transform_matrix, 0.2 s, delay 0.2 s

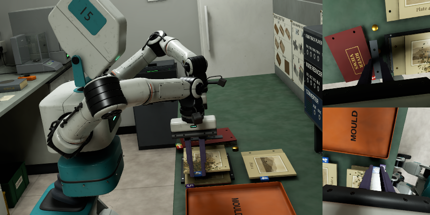R 415 -209 56, 0 0 -100, -100 -1 0, 23. L 438 63 63, 0 0 -100, 2 -100 0, 23. Camera 443 -1336 608, -10 95 -29, 99 7 -11
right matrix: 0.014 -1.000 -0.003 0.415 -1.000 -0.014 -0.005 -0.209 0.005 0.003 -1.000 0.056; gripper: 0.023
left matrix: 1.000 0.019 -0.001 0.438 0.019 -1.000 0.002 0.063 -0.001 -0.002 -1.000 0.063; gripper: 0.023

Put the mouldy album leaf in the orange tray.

right matrix: 0.015 -1.000 -0.003 0.415 -1.000 -0.015 -0.004 -0.209 0.004 0.003 -1.000 0.064; gripper: 0.000
left gripper: 0.000
